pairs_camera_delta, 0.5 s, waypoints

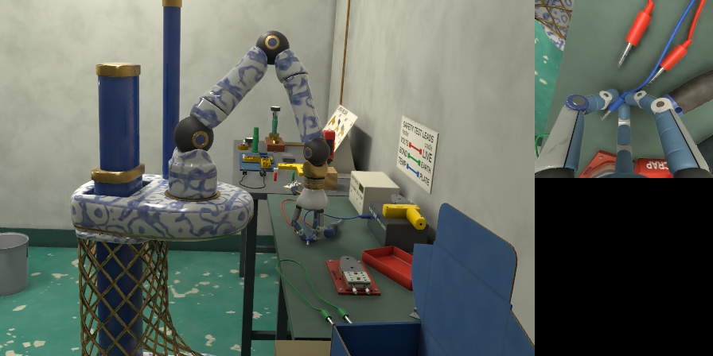R 124 169 1617, -5 97 25, 100 4 6, 10, tips 0 -18 146, 7 6 146, -10 7 145. Base. Camera 573, 5 -97 -25

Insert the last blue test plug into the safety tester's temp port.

position x=+5 y=-48 z=-6 rotation rx=+0.2 ry=-3.7 rz=-1.0 grip=-10 thumb thumb_x=+0 thumb_y=+9 thumb_z=-4 index index_x=-9 index_y=-7 index_z=-6 middle middle_x=+9 middle_y=-6 middle_z=-5 | base forward=+0 left=+0 turn_left=+0.0
